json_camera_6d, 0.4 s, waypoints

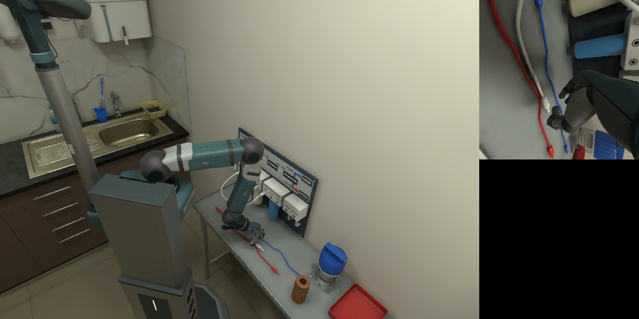R 95 405 1303, 36 92 16, 63 -36 68, 11, tips 18 28 106, 17 66 108, 6 43 74. Base. Camera 1933, 3 -81 -59
{"arm": {"position": [0.095, 0.405, 1.303], "rotation": [-0.687, 0.147, 0.712, 0.632, -0.363, 0.685], "gripper": 0.011, "thumb": [0.018, 0.028, 0.106], "index": [0.017, 0.066, 0.108], "middle": [0.006, 0.043, 0.074]}, "base": [0.000, 0.000, 0.000]}

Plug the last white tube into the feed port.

{"arm": {"position": [0.131, 0.438, 1.281], "rotation": [-0.540, 0.052, 0.840, 0.766, -0.383, 0.516], "gripper": 0.011, "thumb": [0.018, 0.028, 0.106], "index": [0.017, 0.066, 0.108], "middle": [0.006, 0.043, 0.075]}, "base": [0.000, 0.000, 0.000]}
